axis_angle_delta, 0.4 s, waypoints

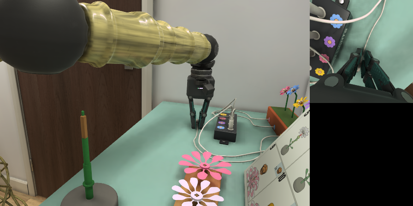R 841 160 18, 0 0 -100, -100 7 0, 10. Camera 756 -526 284, -8 95 -29, 100 9 2

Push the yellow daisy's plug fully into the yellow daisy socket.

position: 0.2 0.1 2.6; rotation: -0.25 -0.74 0.62 5.5; gripper: 0.0
